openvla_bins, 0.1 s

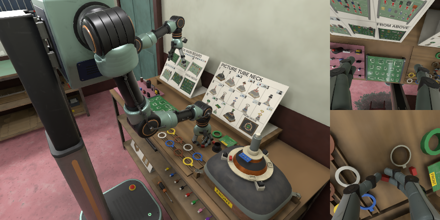R 201 182 1023, 13 78 61, 97 -22 8, 11, tips 0 -17 146, 12 6 147, -12 16 146. L 79 -319 1248, 4 83 56, 58 44 -69, 126, tips 0 75 145, 12 -74 147, -12 -74 147. Base. Camera 760, -4 -83 -56

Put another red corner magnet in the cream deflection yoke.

128 128 128 128 128 128 0 128 130 127 128 127 127 128 127 127 128 128 128 128 128 128 255 128 128 128 128 128 128 128 128 128 128 128 128
